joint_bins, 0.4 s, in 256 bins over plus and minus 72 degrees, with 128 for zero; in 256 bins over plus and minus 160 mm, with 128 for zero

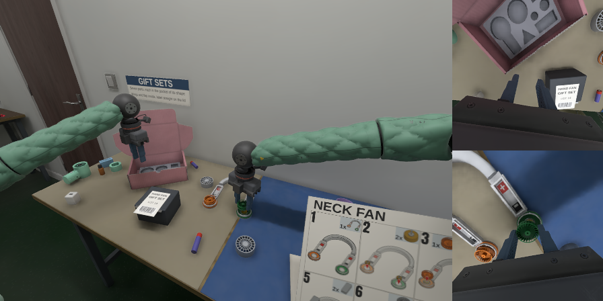R joints 103 8 -110 99 -80 70 -73, 668 191 49, 0 0 -100, -34 -94 0, 42. L joints 37 80 -22 108 86 -107 13, 630 625 171, 0 0 -100, -17 -98 0, 36. Torso joints 564. Base. Camera 146 42 550, 82 34 -46, 38 -92 0

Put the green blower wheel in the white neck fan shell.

128 128 128 128 128 128 128 84 128 128 128 128 128 128 128 84 128 128 128 128
